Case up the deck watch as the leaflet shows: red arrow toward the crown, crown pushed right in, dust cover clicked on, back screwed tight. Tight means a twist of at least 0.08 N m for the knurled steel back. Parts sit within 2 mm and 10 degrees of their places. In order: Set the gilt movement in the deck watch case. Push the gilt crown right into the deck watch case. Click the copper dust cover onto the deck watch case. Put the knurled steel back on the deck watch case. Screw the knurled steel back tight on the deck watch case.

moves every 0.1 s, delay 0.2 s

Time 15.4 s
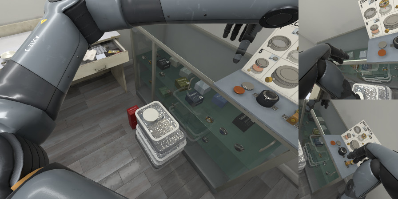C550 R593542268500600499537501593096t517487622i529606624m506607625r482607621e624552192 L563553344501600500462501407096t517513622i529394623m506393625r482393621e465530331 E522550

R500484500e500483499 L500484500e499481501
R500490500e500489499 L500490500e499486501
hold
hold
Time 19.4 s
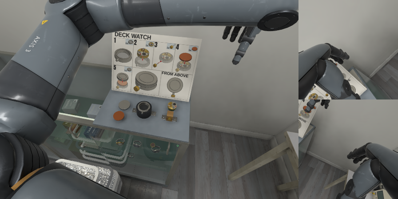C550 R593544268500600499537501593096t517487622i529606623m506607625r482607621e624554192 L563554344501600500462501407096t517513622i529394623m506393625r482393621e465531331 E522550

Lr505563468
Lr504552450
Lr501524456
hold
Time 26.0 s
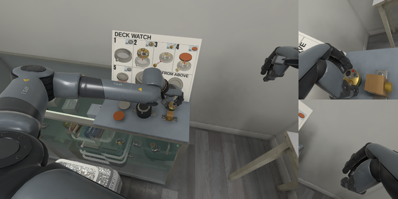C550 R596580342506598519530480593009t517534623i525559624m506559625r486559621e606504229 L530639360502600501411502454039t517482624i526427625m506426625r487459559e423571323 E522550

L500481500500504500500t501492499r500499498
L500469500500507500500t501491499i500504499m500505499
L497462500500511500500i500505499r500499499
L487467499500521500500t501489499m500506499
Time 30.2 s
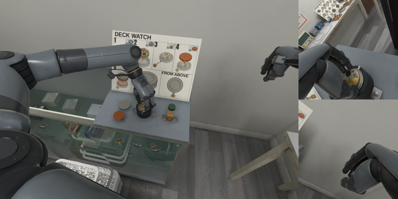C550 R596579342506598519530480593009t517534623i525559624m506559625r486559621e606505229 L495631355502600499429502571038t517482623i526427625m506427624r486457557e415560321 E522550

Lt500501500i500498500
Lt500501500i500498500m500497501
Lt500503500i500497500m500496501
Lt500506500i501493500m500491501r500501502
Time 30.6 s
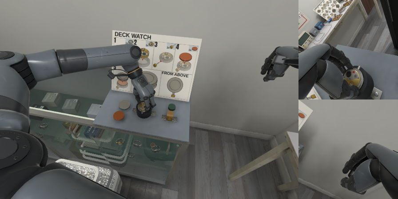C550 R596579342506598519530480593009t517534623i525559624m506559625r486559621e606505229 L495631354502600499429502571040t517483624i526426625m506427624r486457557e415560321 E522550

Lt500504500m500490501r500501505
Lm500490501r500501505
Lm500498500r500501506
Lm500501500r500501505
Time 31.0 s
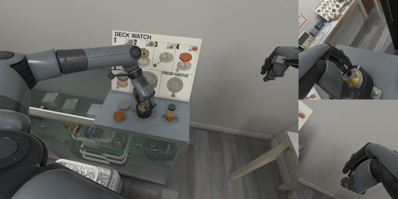C550 R596579342506598519530480593009t517534623i525559624m506559625r486559621e606504229 L495632354501600499429502571052t517488624i527420625m506418625r487459560e415560321 E522550

Lr500501504
hold
Lm500501500r500500501
Lr500500501
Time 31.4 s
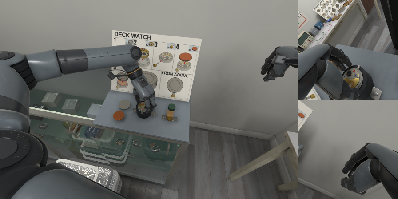C550 R596579342506598519530480593009t517534623i525559624m506559625r486559621e606504229 L495632354501600499429502571053t517488624i527419625m506418625r487460566e415560321 E522550

L500498500
L501490499500499500500
L504481498500496500500
L517481494500486500500e495488498
L531487488500475500500e495487498
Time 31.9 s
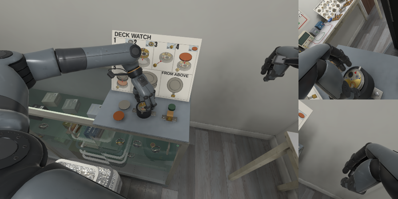C550 R596580342506598519530480593009t517534623i525559624m506559625r486559621e606504229 L496628354501600499428502569053t517488624i527419625m506419625r487460567e414558320 E522550

L540493485501468501500e496492498
L543497484501465501500e498495499
L543497484501465500500e503496502
L539498485500469499500e506499504
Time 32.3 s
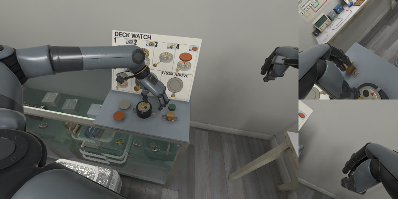C550 R596580342506598519530480593009t517534623i525559624m506559625r486559621e606504229 L511624349500600500405500532053t517488624i527419625m506419625r487460567e413554320 E522550

L530503488500477498500e506503504
L519508493501485498500e506508503
L509507496501493499500
hold
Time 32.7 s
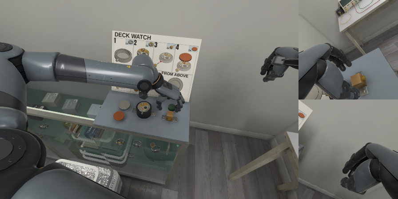C550 R596580342506598519530480593009t517534623i525559624m506559625r486559621e606504229 L524625344501600500400501498053t517488624i527419625m506419625r487460567e416555322 E522550

hold
hold
hold
Lt500502500i500496501m500505498
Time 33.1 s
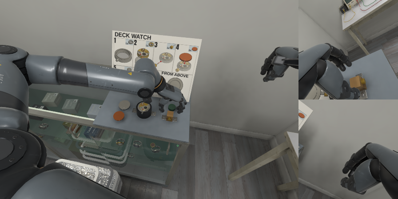C550 R596580342506598519530480593009t517534623i525559624m506559625r486559621e606504229 L525626343502600500400502496053t517488624i527419625m506419625r487460567e416556322 E522550

Lt500510501i501489502m500521488
Lt500519500i502483501m500534470
Lt500521498i501484499m500530461
Lt500515497i501488497m500516464
L500500500m500504483
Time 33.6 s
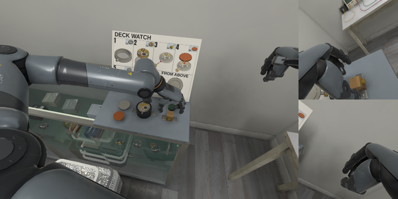C550 R596580342506598519530480593009t517534623i525559624m506559625r486559621e606504229 L525626343502600500400502496060t517502624i528404626m506448604r487460567e416556322 E522550

Lm500502493
Lm500500497
hold
Lm500499498
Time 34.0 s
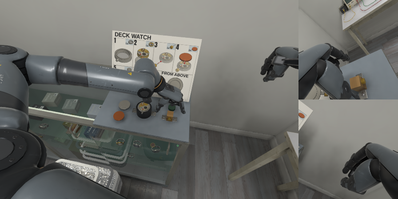C550 R596580342506598519530480593009t517534623i525559624m506559625r486559621e606504229 L525626344502600500400502496068t516513622i529399625m506457577r487460567e416556322 E522550

hold
hold
L500500500
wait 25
R501499499
R505498498501501499500
R512496495501502498500
R519494491501504498500
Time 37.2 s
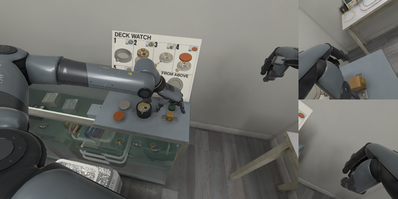C550 R597580341506598520530479593009t517534623i525559624m506559625r486559621e606504228 L525626344502600500400502496069t516513622i529399625m506456575r487460567e416556322 E522550

R525493488501506498500
R530491485501507497500e502498482
R535491481501508497500e502498479
R537490478502509497500e505501475
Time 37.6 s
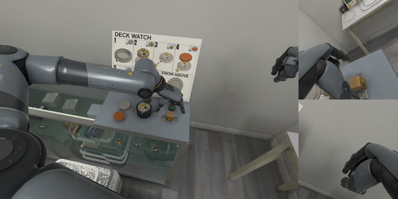C550 R606577338511597521535477591009t517534623i525559624m506559625r486559621e607504222 L525626344502600500400502496069t516513622i529399625m506456575r487460567e416556322 E522550

R538492475502510498500e506505473
R538495472502511499500e507508472
R536498471502511500500e508511472
R532503471502511501500e509515473 L500500500500499500500
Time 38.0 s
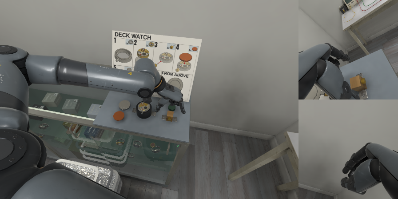C550 R622573328517596522547473584009t517534623i525559624m506559625r486559621e610506210 L525626344502600500400502496069t516513622i529399625m506456575r487460567e416556322 E522550

R527508473502511502500e511520475
R520514477502509503500e512523479 L500500500
R511519482501507504500e512526483
R502523487501506505500e513529488
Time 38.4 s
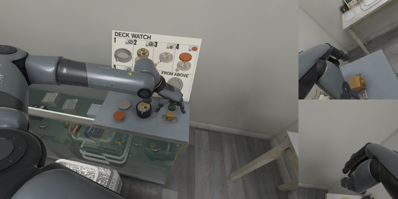C550 R635575316518596523560471575009t517534623i525559624m506559625r486559621e615515199 L525626344502600500400502495069t516513622i529399625m506456575r487460567e416556322 E522550

R493526494501504506500
R483527501501501506500e514533500
R474528507501499506500e514534507
R465525514501497505500e514533514
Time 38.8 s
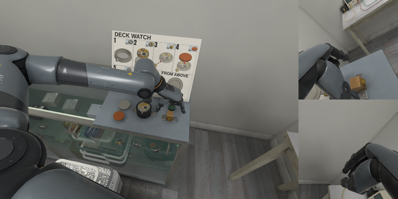C550 R634585312512596524567475570009t517534623i525559624m506559625r486559621e621529196 L525626344502600500400502495069t516513622i529399625m506456575r487460567e416556322 E522550

R458524517500495503500e513532520
R452519520500493502500e511528525
R448515520500492501500e508520531
R446512519500491500500e506515534
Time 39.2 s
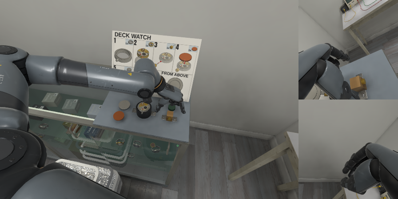C550 R618596318505597525565478573009t517534623i525559624m506559625r486559621e626542204 L525626344502600500400502495069t516513622i529399625m506456575r487460567e416556322 E522550

R445508518501490498500e504514536
R446505515501489497500e502510536
R449504512501489496500e499504535
R453502509502490496500e498499532 Le500501500
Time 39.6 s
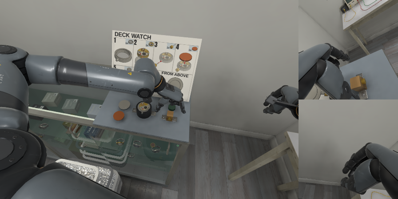C550 R595601325502597526554477581009t517534623i525559624m506559625r486559621e628548219 L525626344502600500400502495069t516513622i529398625m506456575r487460567e416556322 E522550

R457501506502490495500e497498530 Le500503500
R462500503501491495500e495496528
R468499502501492495500e495496525
R473499501502493496500e495495520
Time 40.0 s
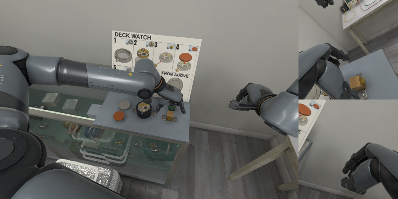C550 R576601329505596528539472588009t517534623i525559624m506559625r486559621e627547233 L525626344502600500400502495069t516513622i529398625m506456575r487460567e416557322 E522550

R479499500502494496500e495494517
R485501499501496497500e495496514
R490499499501497498500
R494500499
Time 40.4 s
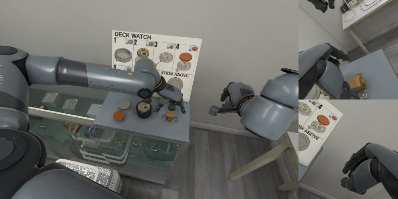C550 R566601330509595531529468590009t517534623i525559624m506559625r486559621e625545240 L525626344502600500400502495069t516513622i529398625m506456575r487460567e416556322 E522550

hold
hold
hold
hold
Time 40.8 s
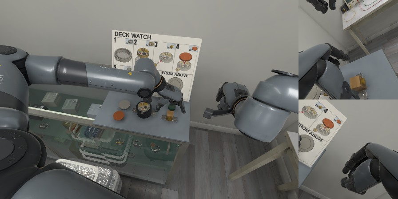C550 R564601330509594532527467591009t517534623i525559624m506559625r486559621e625544241 L525626344502600500400502495069t516513622i529398625m506456575r487460567e416556322 E522550

hold
hold
R500500499
hold
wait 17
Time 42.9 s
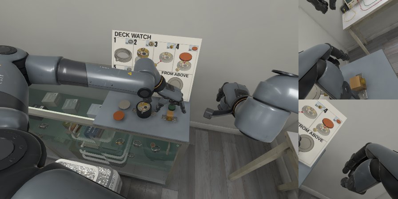C550 R564601329509594532527467591009t517534623i525559624m506559625r486559621e625544241 L525626344502600500400502495070t516513622i529397624m506456575r487460567e416556322 E522550

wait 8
L499505498t500495501i500501500
L498511495t500487502i499506501
L498514494t500482501i499510500
L499514495t500485501i499508499
L499515496t500488500
L499515498500501500500t500487500i499506499
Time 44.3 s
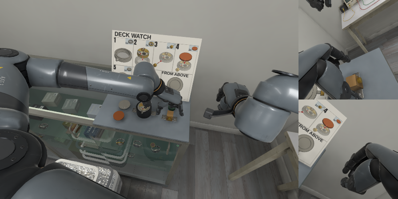C550 R564601329509594532527467591009t517534623i525559624m506559625r486559621e625544241 L524630342502600500400502495050t517498623i528407627m506456575r487460567e415559321 E522550

L499515499t500485500i499511500
L500512499t500488500i499512500
L500507499t500492500i499512500
Lt500494500i499512500
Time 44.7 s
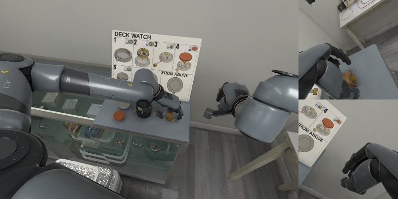C550 R564601329509594532527467591009t517534623i525559624m506559625r486559621e625544241 L524636341502600500400502496029t517482624i527417625m506456575r487460567e416562321 E522550

Lt500504500i500502500
L500500500t501498499i500506499m500500498r500500499
Lt500498500i499504500m500500499r500499500
Lt500497500i500504500r500500499
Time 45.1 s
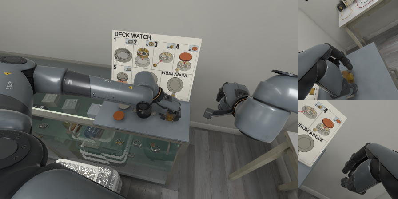C550 R564601329509594532527467591009t517534623i525559624m506559625r486559621e625544241 L524638341502600500400502496020t517478624i526427625m506456575r487460567e416563321 E522550

Lt500495499i499506499m500500499r500500498
Lt500499500i500503500m500500501r500500501
Lt500497500i500504500r500500501
Li500503501
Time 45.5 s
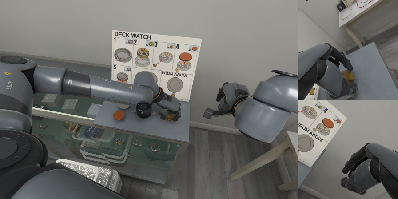C550 R564601329509594532527467591009t517534623i525559624m506559625r486559621e625544241 L524638341502600500400502496012t517474623i525434624m506456574r487460565e416563321 E522550

Lt500497500i500504500
Lt500497500i500505500
Lt500496500i500506500
hold
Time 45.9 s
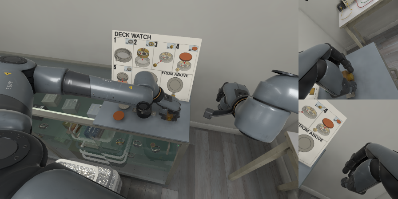C550 R564601329509594532527467591009t517534623i525559624m506559625r486559621e625544241 L524638341502600500400502496008t517472623i525438625m506456575r487460567e416563321 E522550

Lt500497500i500500499
Lt500497500i500499499
Lt500497500
Lt500496500
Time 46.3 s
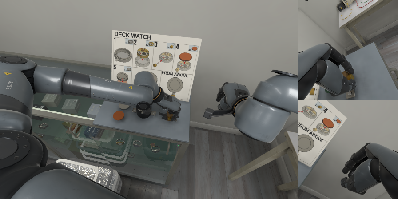C550 R564601329509594532527467591009t517534623i525559624m506559625r486559621e624544241 L524638341502600500400502496003t517468623i525440625m506456575r487460567e416563321 E522550

Lt500496500
Lt500499500i500502500
L500500500t500496498i499506498m500500498r500500498
Li499507498m500500497r500500497
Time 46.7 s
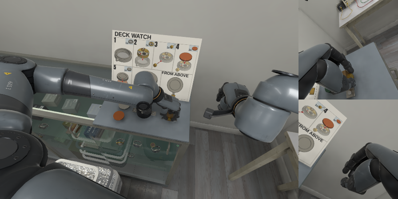C550 R564601329509594532527467591009t517534623i525559624m506559625r486559621e625544241 L524638341502600500400502496001t517465624i525439625m506456575r487460567e416563321 E522550

Lt500494498i499507498
Lt501494499m500500497r500500497
L499500499m500500497r500500497
L499500496m500500497
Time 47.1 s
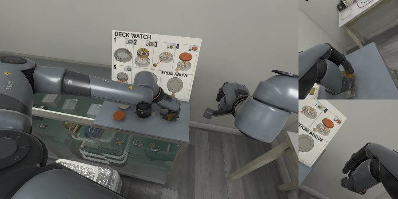C550 R564601329509594532527467591009t517534623i525559624m506559625r486559621e625544241 L524638341502600500400502496000t517465623i525441625m506456572r487460564e416563321 E522550

L498500493m500500497r500500497
L498500490
R496501499 L498500488m500500497r500499498
R485509498501500500500 L498499487
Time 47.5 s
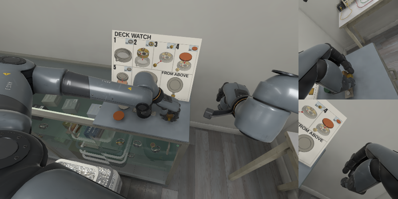C550 R564601329509594531527467591009t517534623i525559624m506559625r486559621e625544241 L523638339502600500400502496000t517464623i525440625m506456568r487459560e415563320 E522550

R472518497502500499500 L497498488
R461524496503500499500 L494492487
R454528495503500499500 L489488487500499499500
R452529494503499499500e472529542 L475491492500498499500e479480486
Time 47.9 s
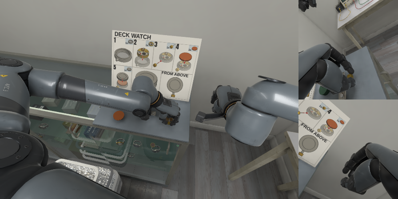C550 R556606329510594533526465590009t517534623i525559624m506559625r486559621e621551251 L522637334501600500400501496000t517465623i525441625m506456566r487459559e412563319 E522550

R451529494504499499500e462506550 L460496498499498500500e473473482
R451529495504499499500e451487557 L453499502500498500500
R453529497503500499500e442486554 L451502503500497500500
R456529501502500499500e444497542 L455503503499497500500
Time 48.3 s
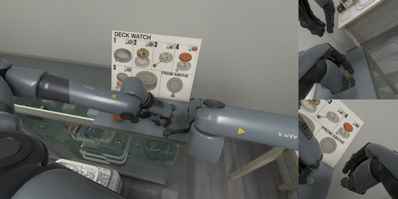C550 R535619327510592538525461588009t517534623i525559624m506559625r486559621e605556272 L510634331502600500400502494000t517465623i525441625m506456566r487459559e401553311 E522550

R460527503e450507529 L464502504499498500500
R469521503e460504520 L478501506
R480515503e470500513 L490501507500499501500
R491508502e483500506 L497500505
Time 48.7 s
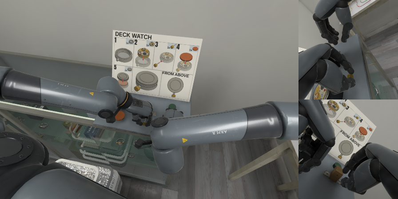C550 R518631327512591540525458587009t517534623i525559624m506559625r486559621e584556286 L493635333503600500401503490000t517465623i525441625m506456566r487459559e395544302 E522550

hold
hold
L501500500
L501499500
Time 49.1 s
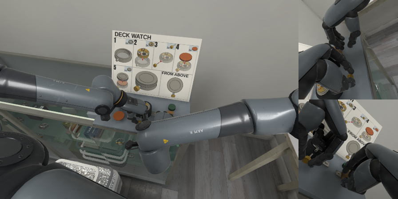C550 R513634328512591540525458587009t517534623i525559624m506559625r486559621e579556287 L491635335502600500401502489000t517465623i525441625m506456566r487459559e395543302 E522550

L501496501
L502494502
L502496503
L502499505
